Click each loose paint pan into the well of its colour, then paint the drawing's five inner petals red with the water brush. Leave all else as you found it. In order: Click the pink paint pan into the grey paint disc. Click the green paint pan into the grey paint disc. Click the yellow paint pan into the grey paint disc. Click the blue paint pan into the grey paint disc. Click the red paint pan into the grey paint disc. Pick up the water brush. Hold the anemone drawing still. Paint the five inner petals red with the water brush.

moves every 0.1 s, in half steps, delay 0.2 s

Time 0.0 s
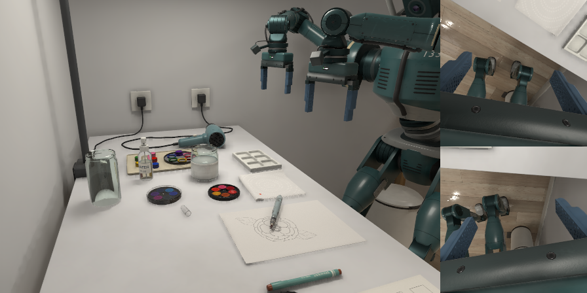C518 R548544532500600500443500582110e576482601 L566545445499600500444500583110e631503410

hold
B504498504
B514493515
B527487530
B540482542
B549479551
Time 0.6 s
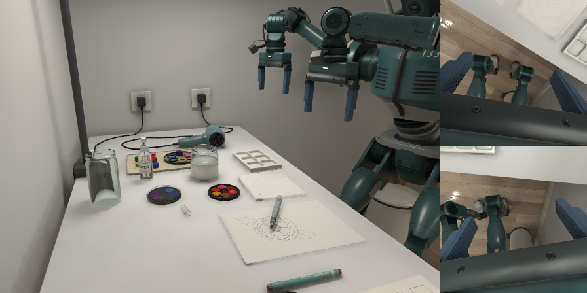C518 R543544528500600500441500581110e572482599 L564545442499600500442500581110e630503409

B554477557
B554477558
B550478554
B543481547
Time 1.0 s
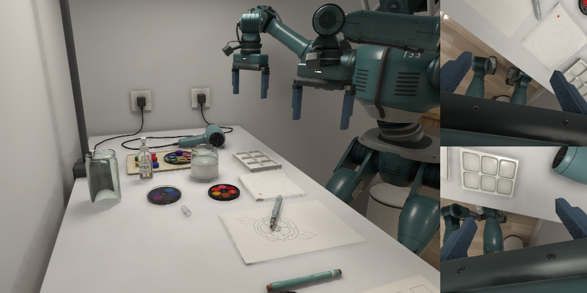C518 R520544504500600500429500571110e539482580 L554545422499600500430500571110e625503400

B532485536
B520491522
hold
hold
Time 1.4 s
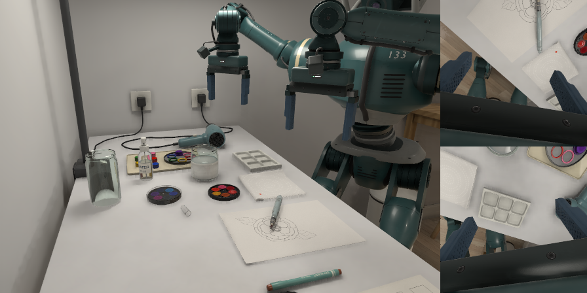C518 R503544480501600501420500560110e508482555 L548546404500600500421500561110e621503391

hold
hold
hold
hold
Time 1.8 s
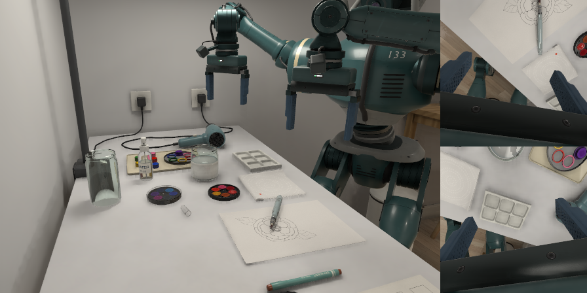C518 R504544481500600500420500561110e509482555 L548545404499600500421500561110e621503391

hold
R498500500
R492498503498502500500
R483496507498506502500
R471494512496510503500e505508518
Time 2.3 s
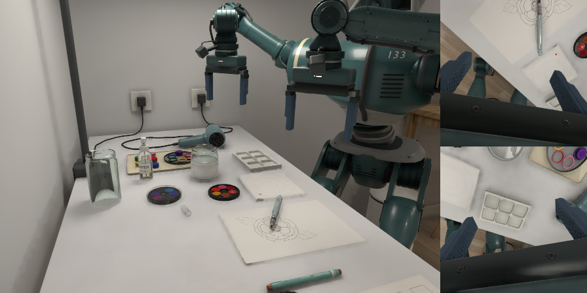C518 R503544481500600500420500561110e509482555 L548545404499600500421500561110e621503391

R460492518494514503500e506512525
R451492523492516503500e507518531
R444492530492518503500e505522534
R436494535492520503500e505528536
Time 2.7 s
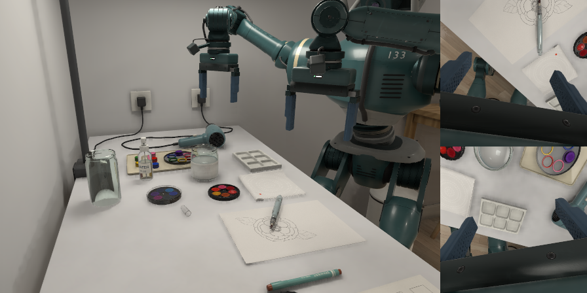C518 R495542484498600496427501568110e510485561 L548545404499600500421500561110e621503391

R433498542492522503500e505534538
R432504546490524501500e505540538
R434510548492524499500e501546532
R434520550494524499500
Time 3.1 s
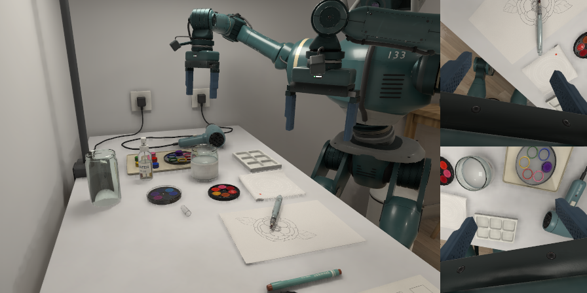C518 R481542493496599489439506579110e511493569 L548545404499600500421500561110e621503391

R436530548493522497500e497556525
R441536543493520495500e495560519
R447542538495518495500e492560511
R452548529499516494500e486560500
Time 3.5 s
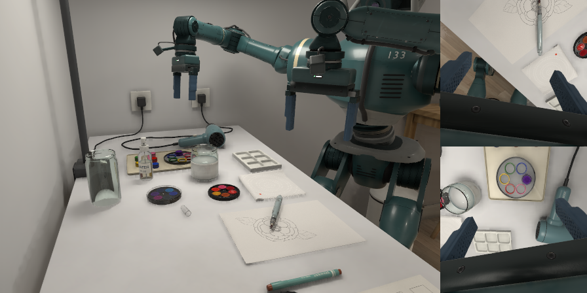C518 R467547503496599484453512587110e510505574 L548545404499600500421500561110e621503391

R456552520501512494500e480556489
R461554512503510493500e480552485
R468550503503508495500e477544477
R471546494505504495500e478542471
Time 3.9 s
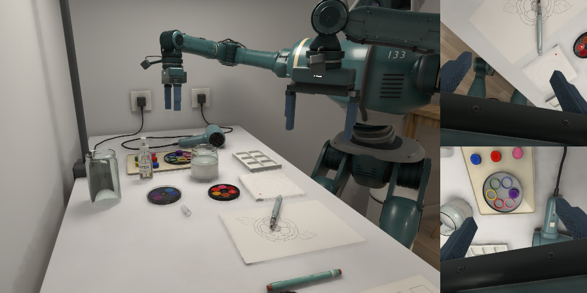C518 R458558508500599484462515591110e506517573 L548545404499600500421500561110e621503391

R472542488508502497500e477534465 Le500498502
R475534483508500499500e477526463
R477524481508498501500e478518463
R479522483510498501500e480512462 Le500496500
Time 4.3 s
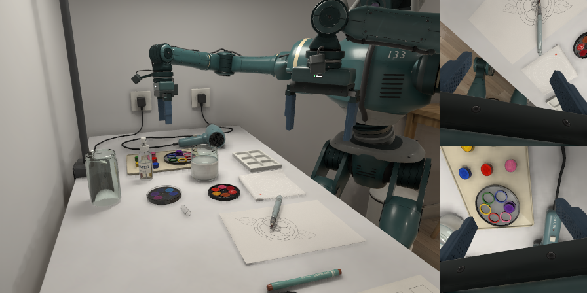C518 R452567506502599488464512593110e502524566 L548545404499600500421500561110e621503391

R479514483510498503500e481506466
R481506482508498503500e483502468
R484502486508498503500e486498472
R486502490508498503500e491498477
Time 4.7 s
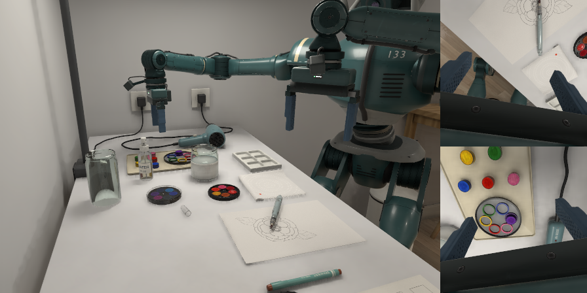C518 R448570502502600494463506593110e498526560 L548545404499600500421500561110e621503391

R491500491e494498485
R493500495504500501500
R495498497502500502500
hold
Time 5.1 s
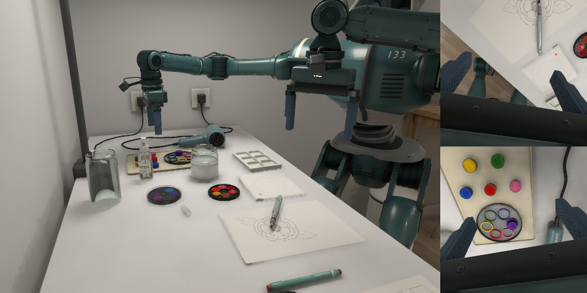C518 R445570500501600500462501593110e496526554 L548545404499600500421500561110e621503391

R500500500
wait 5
R502500502
hold
hold
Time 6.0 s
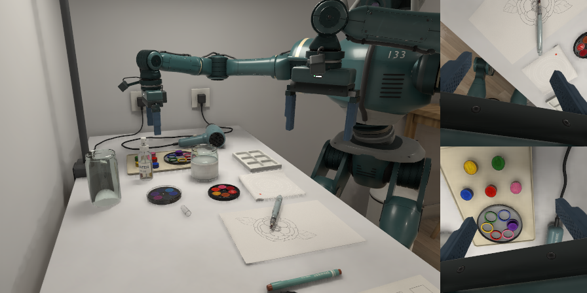C518 R445570500500600500462500593110e496526554 L548545404499600500421500561110e621503391

R500502500500500500460
R496508499500500500460
R494518499500500500460
R490534497500500500460
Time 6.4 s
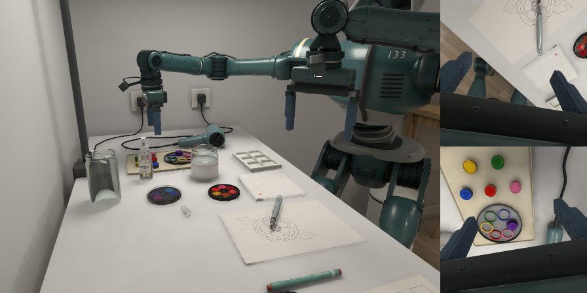C518 R445571500500600500462500593101e496526554 L548545404499600500421500561110e621503391

R486546498500500500460
R483550496500500500460
R483548496500500500463
R488538498
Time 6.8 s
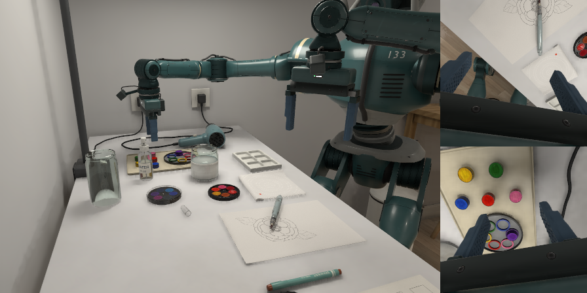C518 R442580500500600500462500593061e495528552 L548545404499600500421500561110e621503391

R492526499
R496512499
hold
R500500500
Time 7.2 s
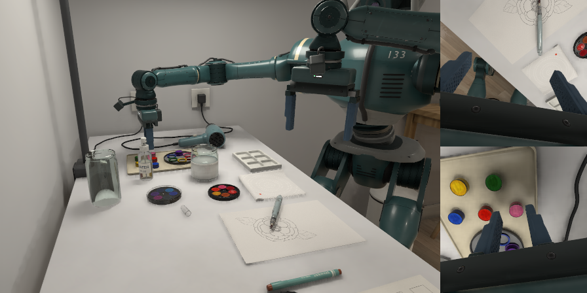C518 R440586499501600500462500593033e495530550 L548545404499600500421500561110e621503391

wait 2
R505506503
R509512507
R509522509
R507528507
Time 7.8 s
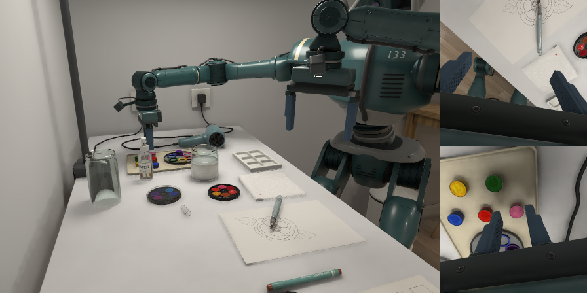C518 R440587500500600500462500593033e495530551 L548545404499600500421500561110e621503391

R505522503
R502514502
R500506500
hold
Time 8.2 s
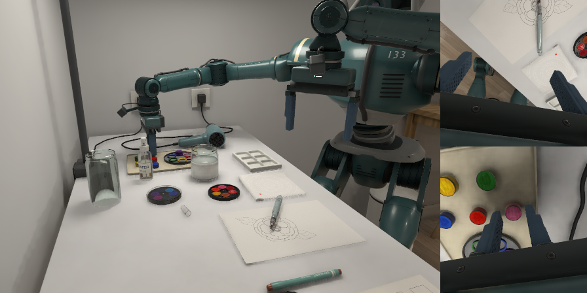C518 R442591501500600500462500593033e496530552 L548545404499600500421500561110e621503391

hold
R500500500500500500479
hold
hold
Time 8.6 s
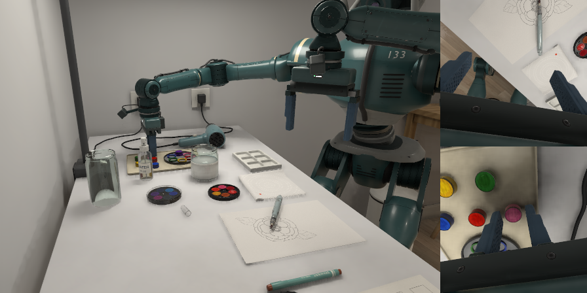C518 R442592501500600500462500593028e496531552 L548545404499600500421500561110e621503391

hold
R500498500
R502490500
R504478499
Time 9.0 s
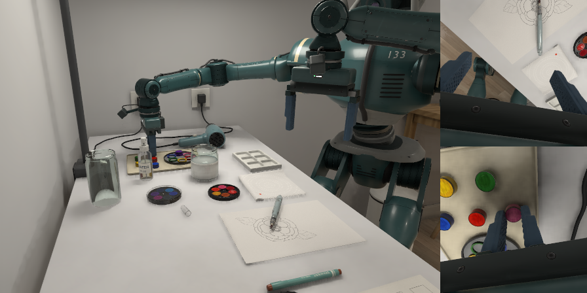C518 R442592501500600500462500593021e496531552 L548545404499600500421500561110e621503391

R520468499
R542464500
R569476500
R587490500
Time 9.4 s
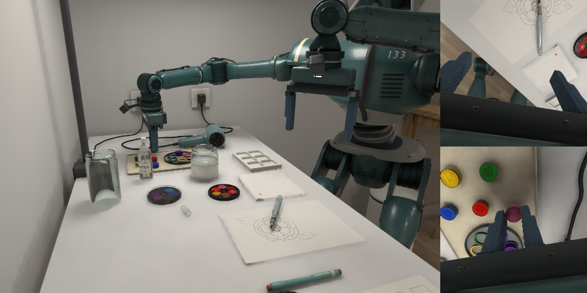C518 R445587501500600500462500593021e496529554 L548545404499600500421500561110e621503391

R595500499
R591506499
R571514500
R546520499
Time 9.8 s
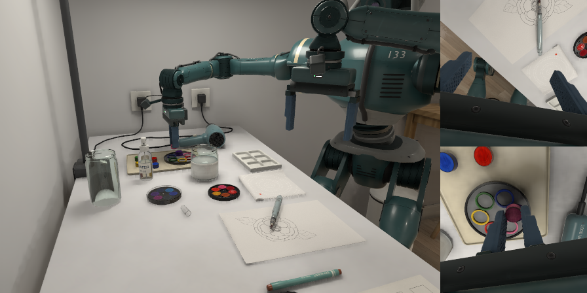C518 R463585501500600500462500593021e501525564 L548545404499600500421500561110e621503391

R522520499
R508514499
R502508500
hold
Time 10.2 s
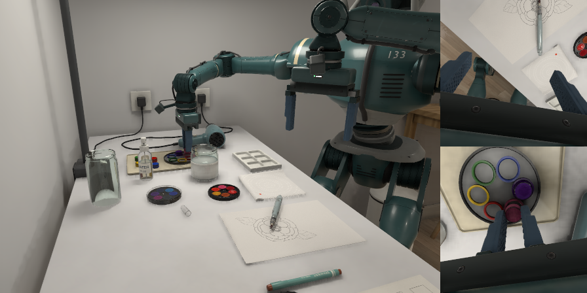C518 R472588500500600500462500593021e503524568 L548545404499600500421500561110e621503391

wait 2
R498502502
R498504502
R500508502
R500512502
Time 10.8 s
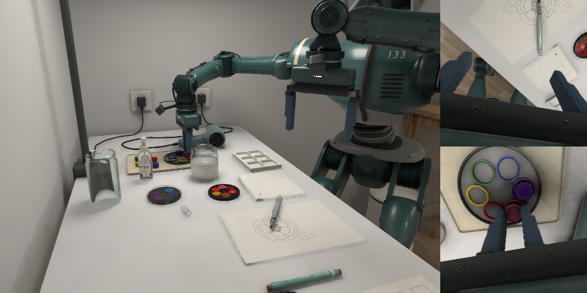C518 R472589501500600500462500593021e503524568 L548545404499600500421500561110e621503391

R500516500
R500516500
R500522500
R500526500500498500500
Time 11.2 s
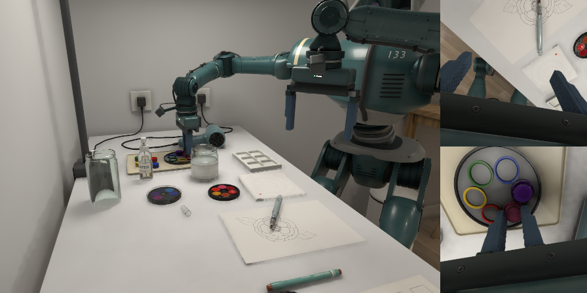C518 R472591501500600500462500593021e503524568 L548545404499600500421500561110e621503391

hold
hold
R500514500
R500506500502500498510
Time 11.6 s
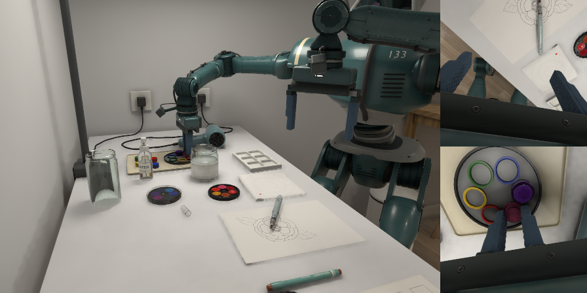C518 R472591501499600499462500592021e503524568 L549545404499600500421500561110e621503391

R502502500502500498508
R500500500500500500500
R500494500
R500494500
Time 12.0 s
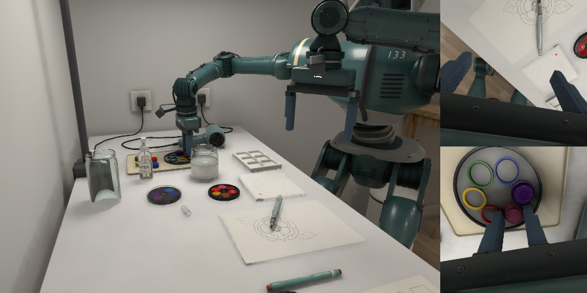C518 R472591501500600500461500592029e503524568 L548545404499600500421500561110e621503391

R500490500
R496482499
R481474495
R462472491500500500504
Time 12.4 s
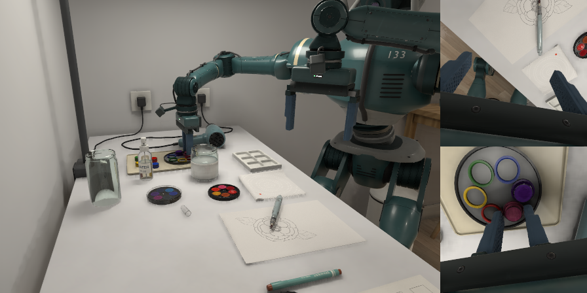C518 R472589501500600500461500592029e503524568 L548545404499600500421500561110e621503391

R437480485
R416492480
R406500475e469516436
R406502475e469512428
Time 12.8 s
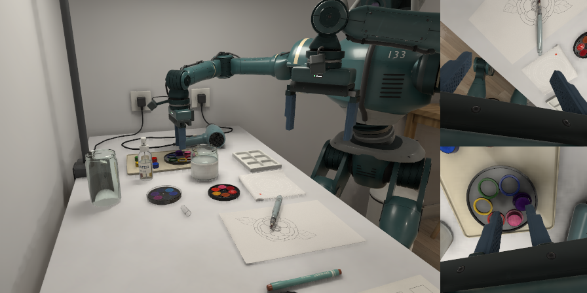C518 R462585498500600500461500592033e499527561 L548545404499600500421500561110e621503391

R404500477e473516421
R410502479
R429502484
R452502489
